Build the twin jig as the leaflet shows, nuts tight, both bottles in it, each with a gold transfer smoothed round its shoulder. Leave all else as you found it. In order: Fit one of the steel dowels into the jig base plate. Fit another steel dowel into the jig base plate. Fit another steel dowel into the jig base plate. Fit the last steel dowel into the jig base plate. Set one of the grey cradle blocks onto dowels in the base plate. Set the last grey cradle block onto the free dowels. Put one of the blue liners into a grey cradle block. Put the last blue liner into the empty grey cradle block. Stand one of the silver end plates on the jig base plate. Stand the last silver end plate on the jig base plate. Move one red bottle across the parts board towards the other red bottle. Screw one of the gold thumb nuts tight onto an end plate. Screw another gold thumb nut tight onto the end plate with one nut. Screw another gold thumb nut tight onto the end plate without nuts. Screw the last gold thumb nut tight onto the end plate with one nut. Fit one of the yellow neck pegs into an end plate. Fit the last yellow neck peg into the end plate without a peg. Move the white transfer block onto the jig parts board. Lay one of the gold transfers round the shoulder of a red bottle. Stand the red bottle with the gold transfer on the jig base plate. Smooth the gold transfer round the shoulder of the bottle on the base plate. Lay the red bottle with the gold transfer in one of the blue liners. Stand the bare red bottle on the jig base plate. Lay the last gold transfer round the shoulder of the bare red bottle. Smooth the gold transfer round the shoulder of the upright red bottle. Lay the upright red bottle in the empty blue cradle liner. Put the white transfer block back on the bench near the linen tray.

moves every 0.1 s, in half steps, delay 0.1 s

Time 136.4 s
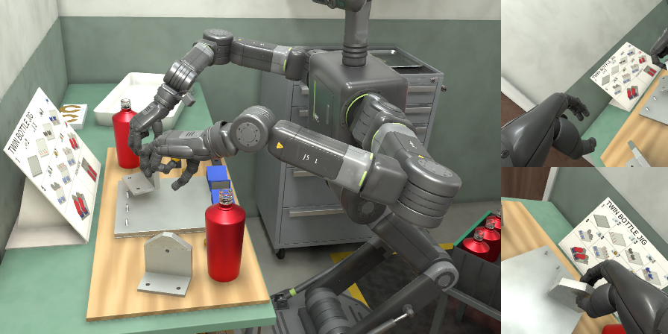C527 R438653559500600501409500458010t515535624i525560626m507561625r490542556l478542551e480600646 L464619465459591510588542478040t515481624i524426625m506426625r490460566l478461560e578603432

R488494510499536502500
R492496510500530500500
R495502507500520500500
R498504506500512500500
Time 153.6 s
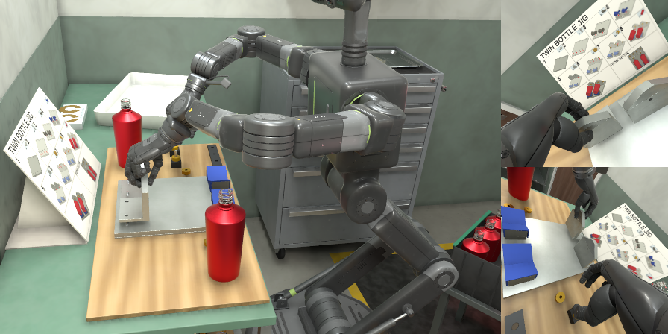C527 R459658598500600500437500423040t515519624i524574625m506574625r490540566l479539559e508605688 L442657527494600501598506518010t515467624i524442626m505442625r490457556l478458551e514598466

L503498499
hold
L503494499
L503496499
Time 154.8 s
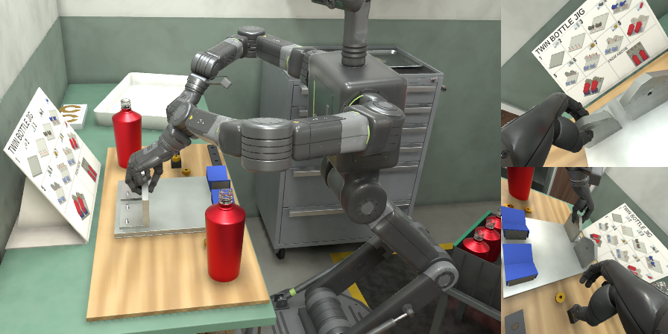C527 R459658598500600500437500423040t515519624i524574625m506574625r490540566l479539559e508605688 L442662527493600501598506518010t515467624i524442626m505442625r490457556l478458551e514600466

L503500499t501478492i498512495m500510495
L503498499t500492498i499504499m500504499
Lt500501500i500499500m500499500
L503496499t500501500i500499500
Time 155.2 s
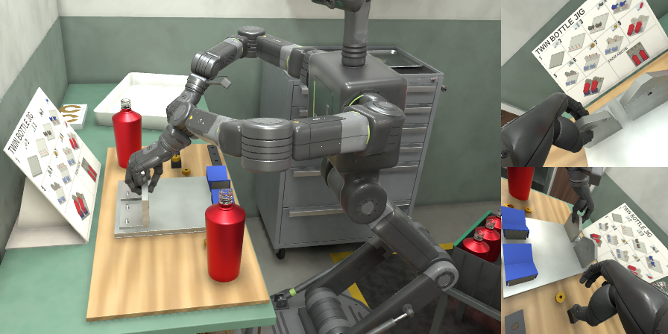C527 R459658598500600500437500423040t515519624i524574625m506574625r490540566l479539559e508605688 L442662527493600501598506518012t515468624i524440626m506440626r490457556l478458551e514600466

L503496499t500502499i500499499m500499499
L503492499t500502500i500499500m500499500
L503482499t500505500i500494500m500495500r500501502l500501501
L503470499t500510500i500488499m500488499r500503503l501503503
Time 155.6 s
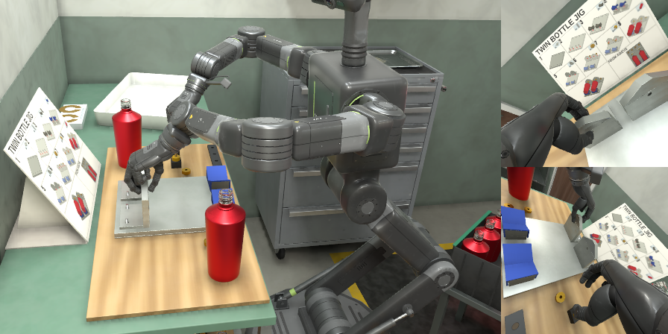C527 R459658598500600500437500423040t515519624i524574625m506574625r490540566l479539559e508605688 L442660527493600501598506518018t515471624i524437626m506438626r490458556l478458551e514599466

L503460499t500510500i500488499m500488499r500502506l500501504
L503458499i500492500r500501504l500501503
L503464499m501497500r500500503l501500505
L503470499r500500502
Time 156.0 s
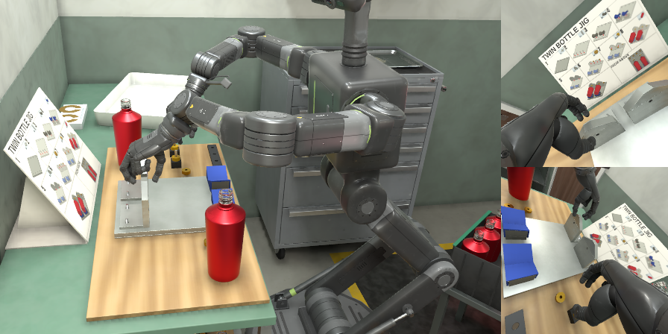C527 R460658598500600500437500423040t515519624i524574625m506574625r490540566l479539559e508605688 L442653527493600501598506518039t515480624i524426625m506426625r490460562l478461556e515596466

L503482499r500500502l501500504
Lr500500502l500500502
Lr500500502
Lr500500502
B500501500
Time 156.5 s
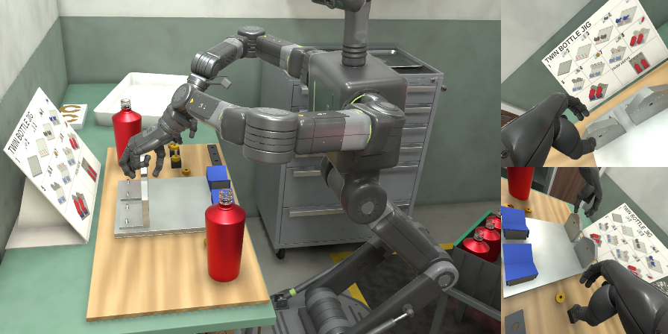C527 R459658598500600500437500423040t515519624i524574625m506574625r490540566l479539559e508605688 L442651527493600501598506518040t515481624i524425626m507426625r490460565l479461559e515595466

Lr500500501 B501510500
B503524500
B505537500
L502500484 B506541501
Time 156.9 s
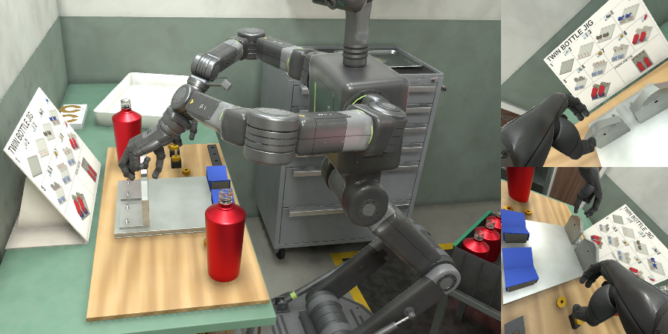C527 R460658590500600499437499423040t515519624i524574625m506574625r490540566l479539559e508605678 L442650519493600501598506518040t515481624i524425626m507426625r490460566l479461559e516595456

B505534501
B503519500
L502494518498500499500
hold
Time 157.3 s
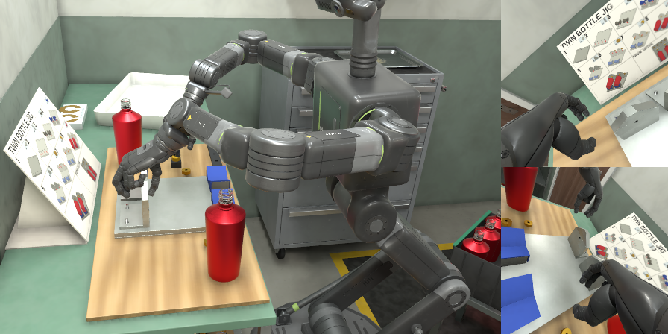C527 R461657577500600500437500423040t515519624i524574625m506574625r490540566l479539559e509605669 L443651506494600502598506519040t515481624i524425626m507426625r490460566l479461559e516595447

hold
hold
hold
hold
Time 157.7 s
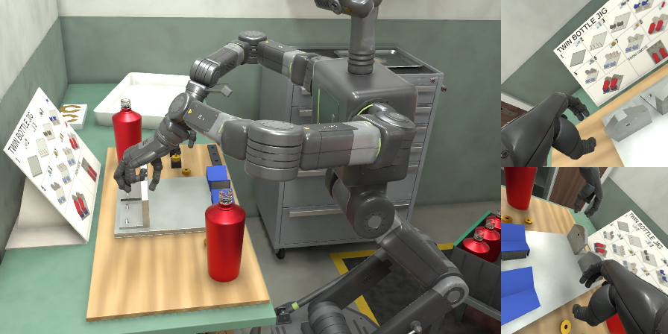C527 R460658579500600500437500423040t515519624i524574625m506574625r490540566l479539559e508605669 L443651508494600501598506519040t515481624i524425626m507426625r490460566l479461559e516595447

hold
hold
hold
hold
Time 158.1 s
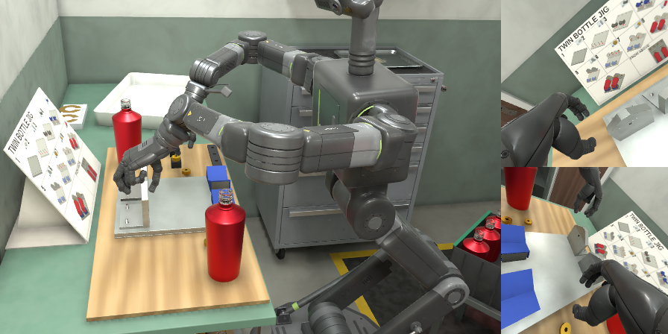C527 R460658579500600500437500423040t515519624i524574625m506574625r490540566l479539559e509605669 L443651508494600501598506518040t515481624i524425626m507426625r490460566l479461559e516595447

R495480507t500496500i500504500m500504500 L509486480499502502500
R488464517498502499500t500494500i500506500m500506500 L517474459500502506500
R472450537497506497500 L526462433498502510500
R459446553495508496500 L535456417498504512500
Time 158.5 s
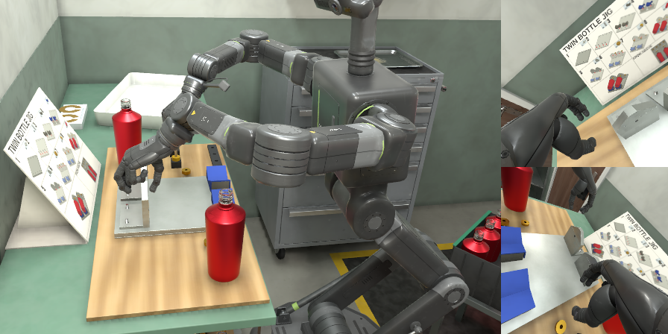C527 R457652583501600498435500424050t515514624i524579625m507579626r490540566l479539559e511604671 L445646501490599501598510517040t515481624i524425626m507426625r490460566l479461559e522594440

R449442564495510496500 L538452407498506512500e582492428
R448442568496510494500 L537452405498506512500e589494430
R447440570496510494500e504492501 L537454403500506513500e595500437
R448440568495510496500e504490501 L537454403500506513500e598506446
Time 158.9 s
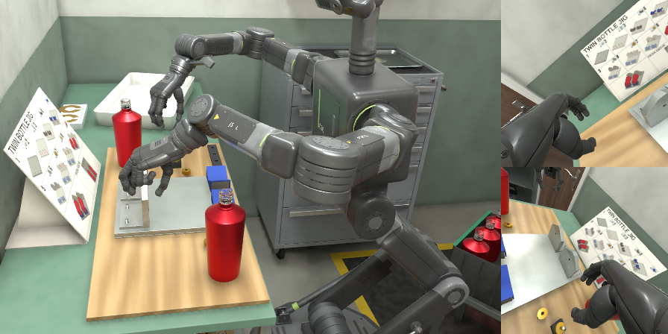C527 R446640597505600494430499429052t515513624i524580625m506580626r490540566l479539559e514602673 L453636481480598500597519513040t515481624i524425626m507426625r490460566l479461559e541593426

R446442568495510496500e497488497 L539454404498506512500
R441444564493512495500e488486491 L539452406497506514500
R429454544492516493500 L539450406497506514500
R415468522489520490500 L536454407498506512500
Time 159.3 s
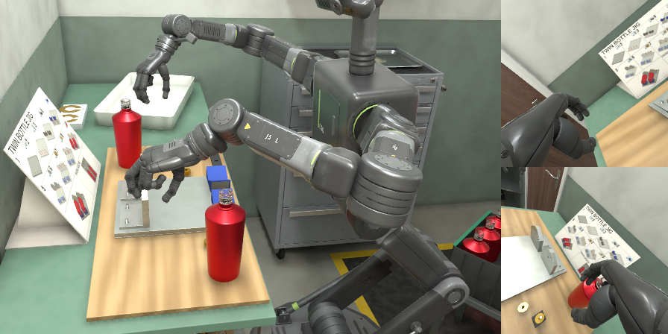C527 R433629610508599488423499436052t515513624i524580625m506580626r490540566l479539559e511600671 L460627461471596499595529508040t515481624i524425626m507426625r490460566l479461559e562596417

R409482499489522490500 L534454406498506512500
R414498486489522490500 L535456404498506512500
R439508486492516493500 L536454407498506512500
R469516493496510499500 L535456415498504512500
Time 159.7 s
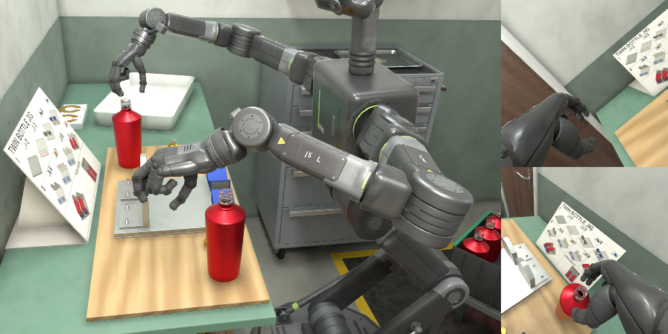C527 R416627608514597479415501447052t515513624i524580625m506580626r490540566l479539559e499598660 L467617441463593499593537503040t515481624i524425626m507426625r490460566l479461559e579602414

R490514498 L530468436498504510500
R498508499500502500500 L521478454499502508500
L510490478
L502496494
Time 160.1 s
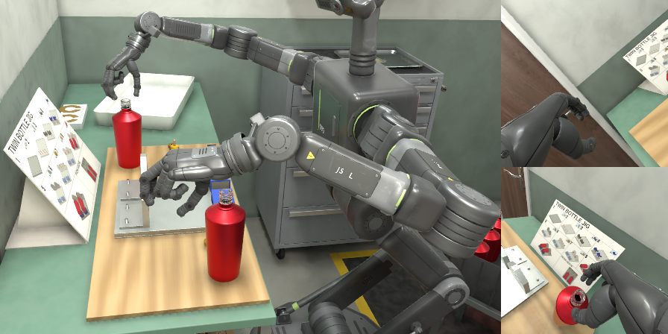C527 R414629608514597478414500449052t515513624i524580625m506580626r490540566l479539559e498599659 L471612430457590500590543502040t515481624i524425626m507426625r490460566l479461559e586604414

hold
hold
hold
hold
hold
